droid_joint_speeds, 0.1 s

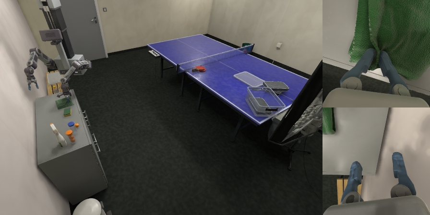R joints 152 4 14 88 20 -46 -66, 493 -199 230, 29 -2 -96, 81 -53 26, 57. L joints 120 2 37 85 35 -26 -56, 465 81 38, 14 -7 -99, -79 -61 -7, 5. Torso joints 454. Base. Camera 1951 1124 1227, -76 1 -65, 0 100 1

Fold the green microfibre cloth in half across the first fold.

[0.00, 0.00, 0.00, 0.00, 0.00, 0.00, 0.00, 0.21, -0.05, 0.01, -0.09, -0.19, -0.04, -0.12, -0.13, 0.91, 0.000, 0.000, 0.000, 0.00]
